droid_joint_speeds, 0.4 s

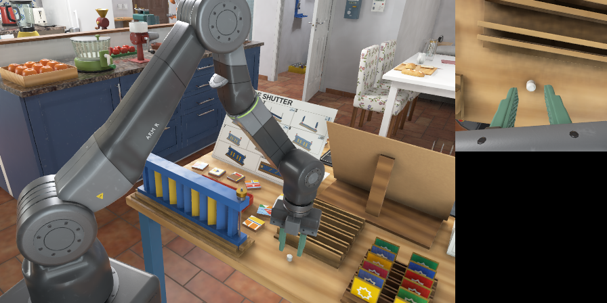R joints 37 50 90 0 40 141, 410 -349 840, 0 0 -100, 2 -100 0, 34. Torso joints 479. Base. Camera -245 -451 1429, 82 35 -45, 41 -91 3

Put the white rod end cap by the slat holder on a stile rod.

[0.00, 0.13, -0.01, 0.00, -0.12, 0.00, 0.72, 0.000, 0.000, 0.000, 0.000]
